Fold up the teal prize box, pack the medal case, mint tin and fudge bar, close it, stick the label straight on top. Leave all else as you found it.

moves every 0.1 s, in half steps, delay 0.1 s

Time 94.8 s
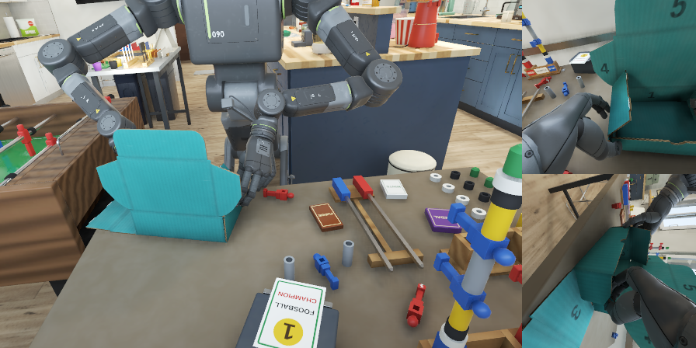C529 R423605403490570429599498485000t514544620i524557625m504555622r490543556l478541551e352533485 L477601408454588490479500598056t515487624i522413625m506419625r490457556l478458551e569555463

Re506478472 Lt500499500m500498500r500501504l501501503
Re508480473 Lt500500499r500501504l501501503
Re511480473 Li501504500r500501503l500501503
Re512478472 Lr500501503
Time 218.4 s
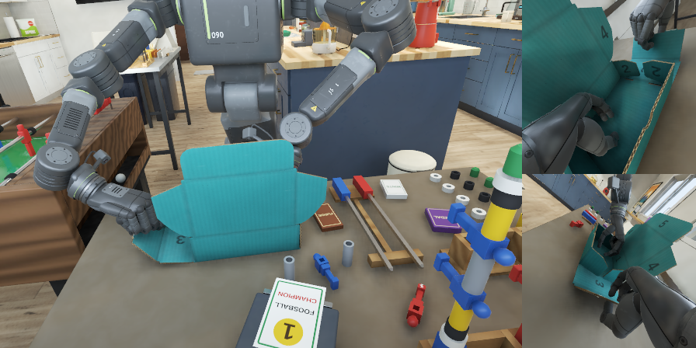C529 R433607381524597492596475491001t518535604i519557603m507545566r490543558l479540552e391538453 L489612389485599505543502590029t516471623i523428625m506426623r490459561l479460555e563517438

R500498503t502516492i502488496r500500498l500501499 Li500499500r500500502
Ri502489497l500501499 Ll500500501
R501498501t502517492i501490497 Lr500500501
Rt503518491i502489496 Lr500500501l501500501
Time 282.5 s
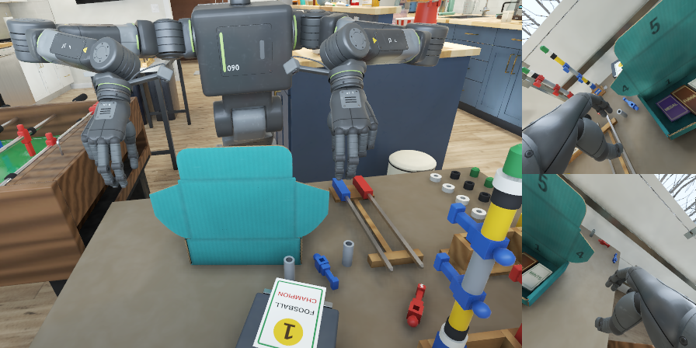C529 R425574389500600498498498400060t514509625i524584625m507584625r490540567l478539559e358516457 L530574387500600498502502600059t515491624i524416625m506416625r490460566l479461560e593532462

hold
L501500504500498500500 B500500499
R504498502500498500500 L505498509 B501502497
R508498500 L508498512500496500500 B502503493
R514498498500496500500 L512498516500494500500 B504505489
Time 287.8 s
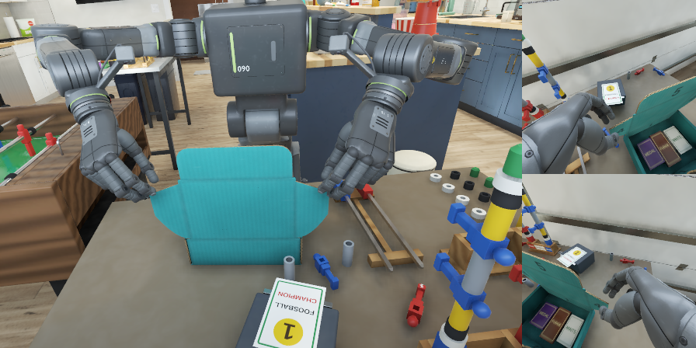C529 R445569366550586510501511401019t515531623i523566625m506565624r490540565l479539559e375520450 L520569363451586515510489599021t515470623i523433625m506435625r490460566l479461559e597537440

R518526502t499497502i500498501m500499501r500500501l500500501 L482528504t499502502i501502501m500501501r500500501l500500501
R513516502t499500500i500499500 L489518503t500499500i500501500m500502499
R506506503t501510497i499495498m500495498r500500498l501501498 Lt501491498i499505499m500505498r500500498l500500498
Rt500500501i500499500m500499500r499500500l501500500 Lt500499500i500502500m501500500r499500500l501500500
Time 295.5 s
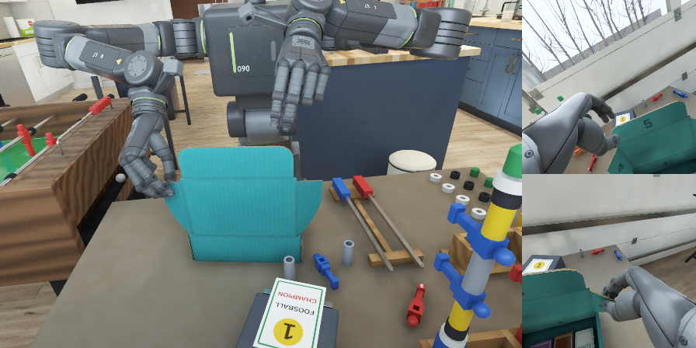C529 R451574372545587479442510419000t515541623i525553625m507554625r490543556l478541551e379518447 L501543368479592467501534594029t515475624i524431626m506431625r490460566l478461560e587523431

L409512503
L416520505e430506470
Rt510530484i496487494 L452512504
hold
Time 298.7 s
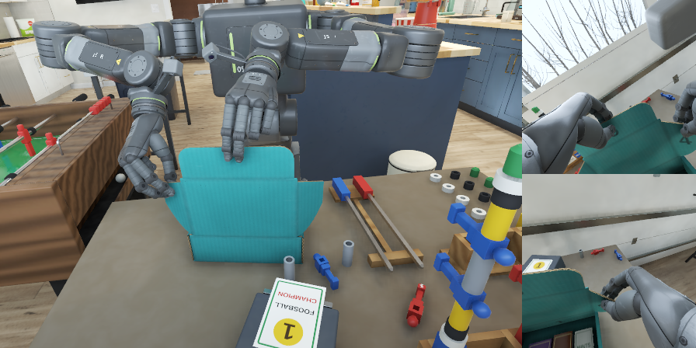C529 R451574372545587479442510419000t517541624i527552625m507554625r490543556l478541551e379518447 L483555365480589459507543590000t515457622i521444624m504445624r490460559l479460553e572530424

L502502517459500503500e510530507
L504504518459500503500t503476488r500499499l500499499e507536507
Ri499484492 L504506518459500503500e507538507
L504506518459500503500e505540509
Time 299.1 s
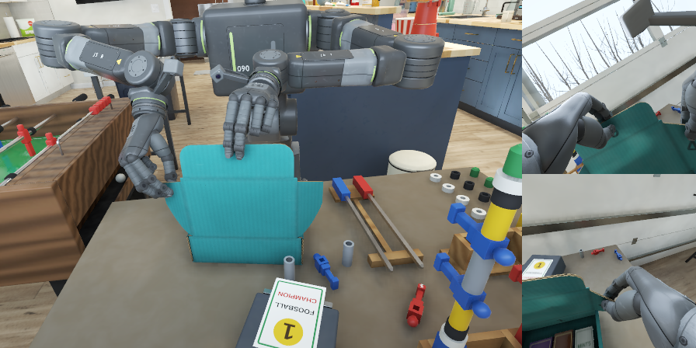C529 R451574372545587479443510419000t516541624i520553625m507554625r490543556l478541551e379518447 L483556367478575438506565576000t515457622i521443625m504445624r490459557l478459551e574535426

L504508518459500503500r499499499e503540509
Ri498485493 L504508518459500503500e500540508
L504510518459500503500e497540508
L502514517459498503500e494542508
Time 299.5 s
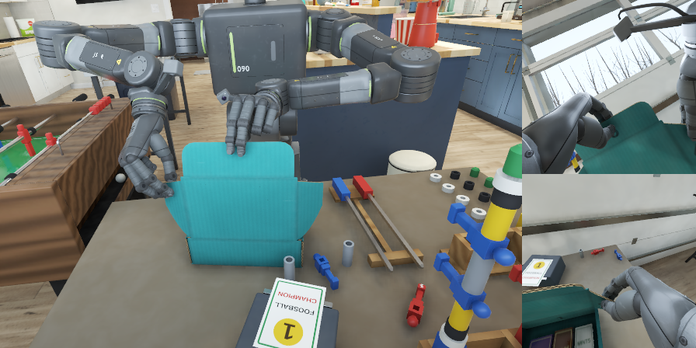C529 R451574372545587479443510419000t516541624i523552625m507554625r490543556l478541551e379518447 L483556370477556420504583556000t515456622i521443625m504444624r490458556l478458551e575542427

Rt508531483i497487494 L502516517459498503500e490540510
L502518517459500503500t502477488i499518492r500499500e488540508
L502518517460500502500t501480491i499515494m501512494e488536508
L501520516473500501500t500488495i499511496m501508496r500499499e489528505
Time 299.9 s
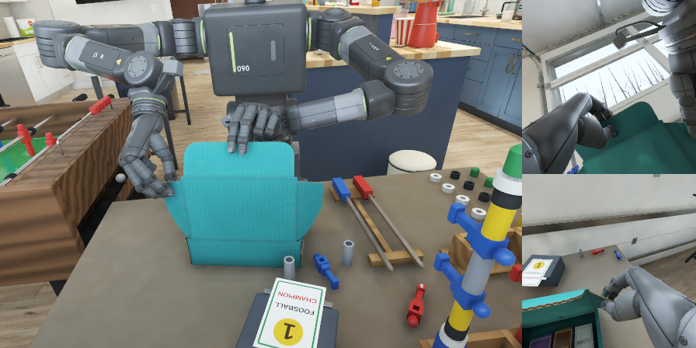C529 R451574372545587479442510419000t517541624i525552625m507554625r490543556l478541551e379518447 L484558373476532408502594533000t515456622i523443625m504444624r490457556l478458551e574549429

L500518511t499493497i499507497m500505497
L500520511t500498499i500503499m499502499r500501500
L500524511t500501500i501500500m499500500
L500524511503500500500t500502501i500500499m499500500
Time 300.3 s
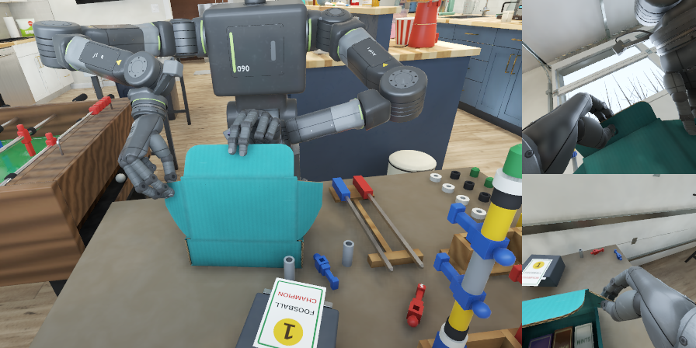C529 R451575372545587479442510419000t517540624i525552625m507554625r490543556l478541551e379518447 L484561375476524406502597524000t515456621i524441625m505442625r490457556l478458551e572553430

L500524508t500502500i500501499m500501499
L500522508504500499500t500503500i499502499m500502498r500499500
L500524511507500499500t500504500i499501499m500501498
L500522511510500499500t500512502i499495500m501495499r500501504l500501503
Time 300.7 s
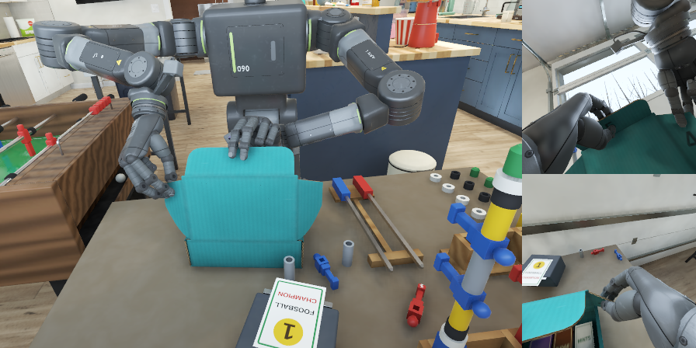C529 R451574372545587479443510419000t516540624i525551625m507554625r490543556l478541551e379518447 L483564377476525406501597525006t515459621i524437626m504438625r490457556l478458551e572556431

L501520510513500499500t500509502i499499499m501498499
L501518507514500498500t500512502i499495499m502494499l501503504
L500518508516500496500t500507501i499499499m502499499r500502504l501501504e501496499
L501518510514500498500t500510501i499495499m502494499l500500503
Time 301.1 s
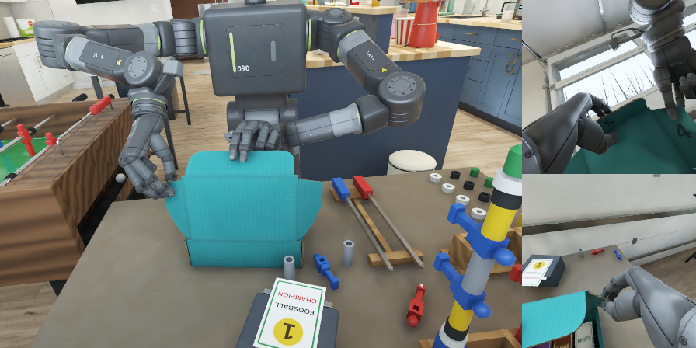C529 R451574372545587479443510419000t516540624i525551625m507554625r490543556l478541551e379518447 L484568378476531408502595532028t515471624i524427626m505428625r490459560l478461555e572557432

L501518510514500498500t500506501i500500499m502499499r500502503l500500503
L500520508514500498500t500508500i500497499m501496498r500500502l501501502
L500520508514500498500r500500502l501501502
L501520507514500498500t500507500i500498500m501498499
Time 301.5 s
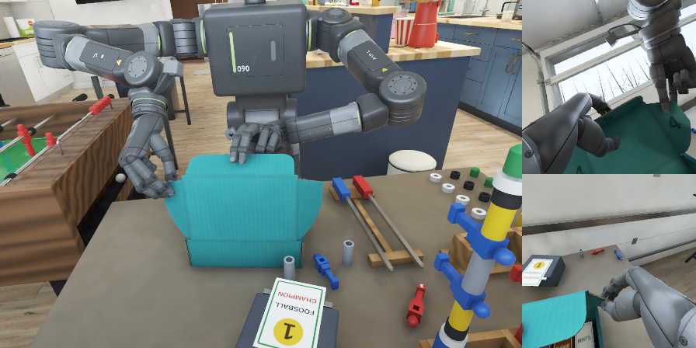C529 R451574372545587479443510419000t516540624i525551625m507554625r490543556l478541551e379518447 L484571380476539411503592539046t515480624i524419625m507419625r490461564l479461558e573557432

L501520507514500498500t500506500i500499500m500500499r500499501
L501522507513500499500t500506500m500500499r500499501
L501522507513500499500t500505500i499499500m499500500
L501522504510500499500t500504500m500501500
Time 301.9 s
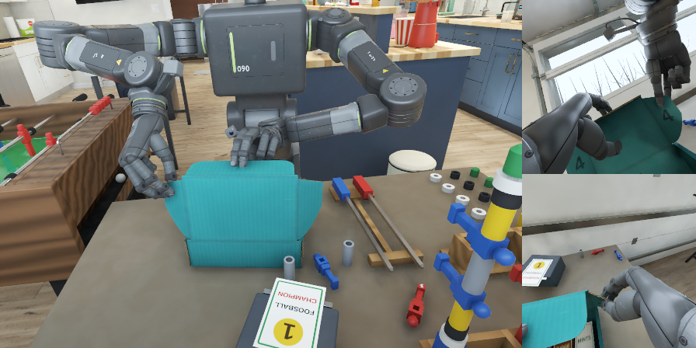C529 R451574372545587479443510419000t516540624i525551625m507554625r490543556l478541551e379518447 L484574381476545414503589546059t515487624i524414625m507412624r490460566l479461559e573558432

L501524501509500497500t500505500i500499500m500501501
L500526500t500504500m500502501e497502500
L501528499t500505500i500499501m499502501
L500532494t500504500i500498501
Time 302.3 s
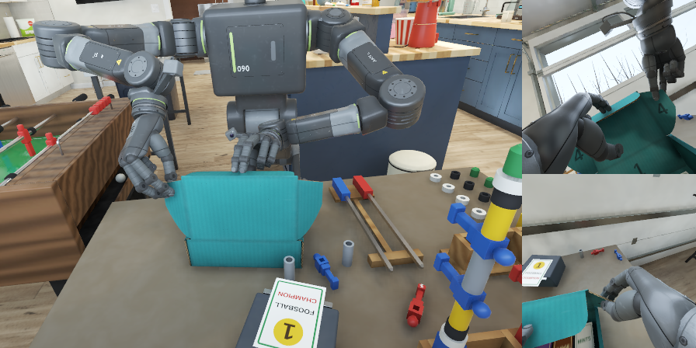C529 R451574372545587479442510419000t517540624i525552625m507554625r490543556l478541551e379518447 L484577382477548415503587549069t515492624i523410625m507406625r490460566l479461559e573559433

L500534492m499506500
L501510501507500499500i500501500m499510500
L503476511510500499500m499512500
Rt506532483m498484490 L504450510514500500500i500502500m499511500e510468488
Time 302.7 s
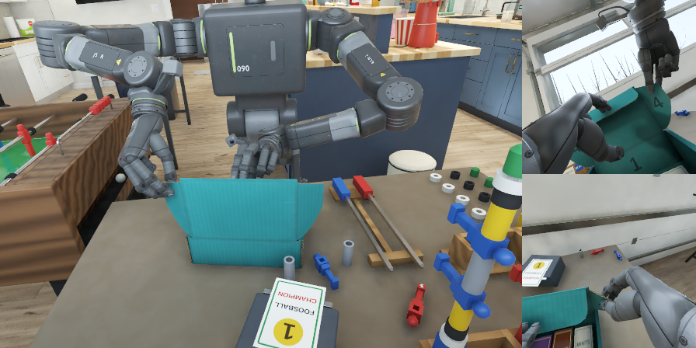C529 R451574372545587479442510419000t517540624i525552625m507553624r490543556l478541551e379518447 L483580382477549416504587550073t515495624i523409625m506406625r490460566l479461559e573560433

L503440503516500499500m500508500
L502438493517500498500m500506500
L500440492517500498500m500503500
L500458494513500499500m500500501
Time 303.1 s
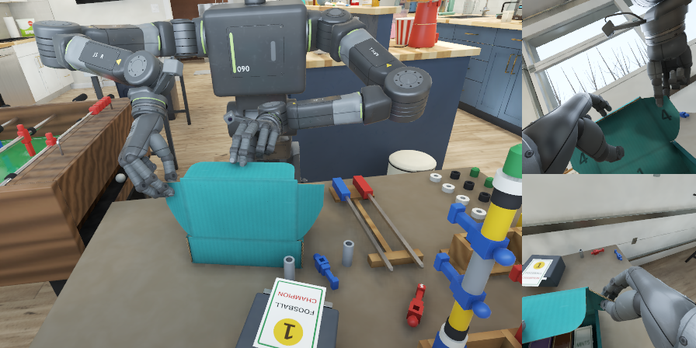C529 R451574372545587479442510419000t517541624i525552625m507553624r490543556l478541551e379518447 L484570382477558421504581558068t515495624i523410625m506415625r490460566l479461559e575554431

Lm500497500
Lm500496500
Lm500496500
hold
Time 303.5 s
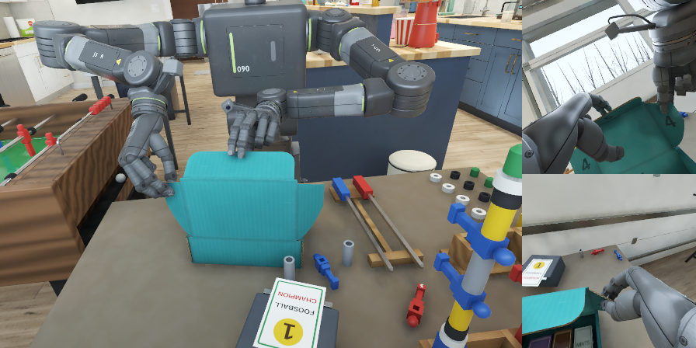C529 R451574372545587479442510419000t517541624i525552625m507553624r490543556l478541551e379518447 L484566381477561424505579562069t515495624i523410625m506412625r490460566l479461559e575551430

Lm500499500
hold
Rt503522490i497491496m499489494 L507492504501500499500t500496500i500503500m500504500
Rt501505498i499498499m500497499 L527476513506504497500t500495500i500504500m500505500e528472504
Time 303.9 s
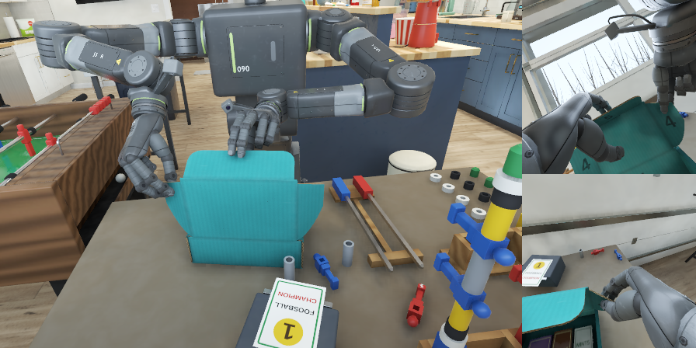C529 R451574372545587479442510419000t517541624i525552625m507553624r490543556l478541551e379518447 L484566381477561424505579562070t515495624i523410625m506411625r490460566l479461559e575551430

Rt500499500i500501500m500501500 L542462518513506493500i500504500e549454508
Rt500499500i500501500m499501500 L543464514522510488500t500495500e556442510
Rt500499500i500502500m499502500 L534472507530514482500t500501500i501500500e548438510
Rt501498500i500503500m499502500 L527480502534516481500t500501500i500501500e542436510
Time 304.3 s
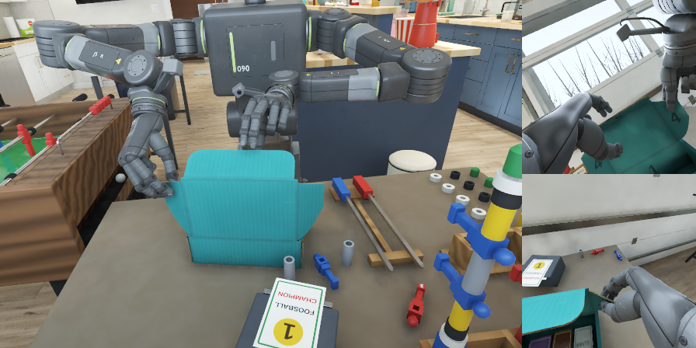C529 R451574372545587479442510419001t517538624i525554625m507555625r490543556l478541551e379518447 L490561384478570432512571569060t515490624i523415625m506415625r490460566l479461559e582544431

R497492503500498500500t501497500i500503500m500503500 L525480501534516481500t500501500i500501500e538434511
R488472508500494500500t500493500i500508500m500508499r500499502l501498502 L527482502534516481500
R478454512500488500500t499497500i499504500m500503500r500497503l501497503 L527480502534516481500
R478450512496480501500t498493500i499508500m500507500r500498506l500499505 L527480502533514483500
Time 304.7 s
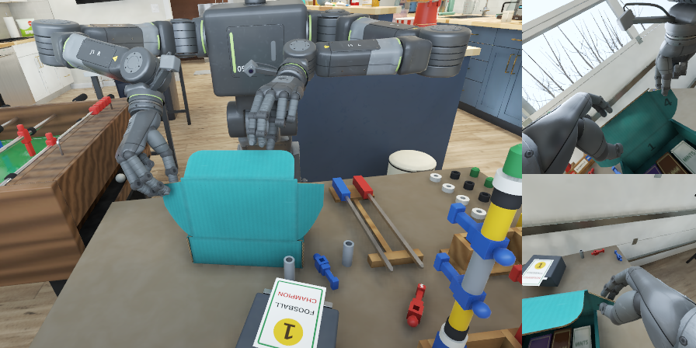C529 R449571373546587480444510417012t517533624i525560625m507561625r490542557l478540552e378518448 L495559384482586452528551581060t515491624i524415625m506415625r490460566l479461559e590531433

R486464508493474501500t498489500i499511500m500510500r500499504l500500503 L525482501534514484500
R496476501487468504500t499484500i499516500m500516500l500500502e481492524 L525484501536516483500
R501486499484464504500t499486500i499514500m500514500r500500502l501500502 L525484501534516481500
R502490496482462504500t500491500r500500502 L524484499533516483500
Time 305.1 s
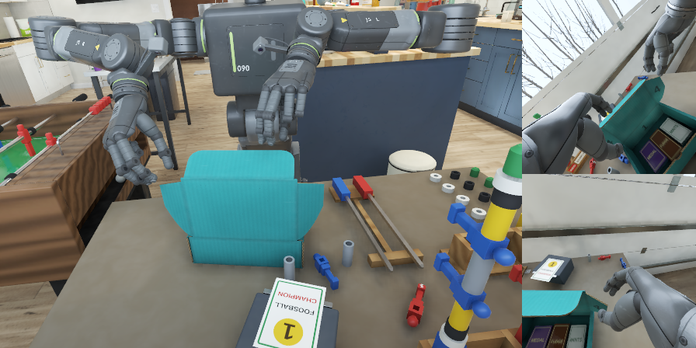C529 R447565374548586484460505408039t515520624i524574625m507574625r490540561l478539556e373516453 L500556385489596474541528587060t515491624i524416625m506415625r490460566l479461559e594521436

R501494499482460504500r500500502 L524488499532516484500
R503492497482460504500r500500502l500500502 L521488496527520488500
R503490497483462505500r500500502 L519490493520522492500t500496500i500504500m500504500
R503490497483462505500r500500502l500500502 L517494489514526498500t500495500i500505500m500505500
